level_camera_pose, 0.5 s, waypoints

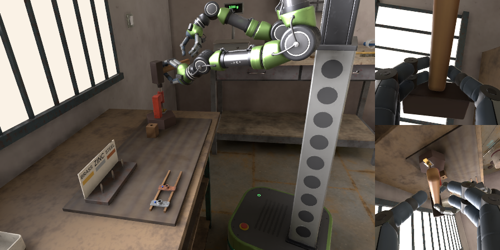R -8 199 1274, -32 77 -55, 79 -10 -60, 29, tips 0 -23 145, 12 23 147, -12 23 146. L -112 245 1144, -75 -8 65, -3 100 8, 19, tips 0 20 145, 12 -17 146, -12 -17 145. Base. Camera 1300, -2 42 91, 100 6 0
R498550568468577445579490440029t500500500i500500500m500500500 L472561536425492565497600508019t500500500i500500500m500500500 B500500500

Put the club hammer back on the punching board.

R491544561468577445580490440029m500499500 L467558532450513586509599490004t500468483i500523490m500521491
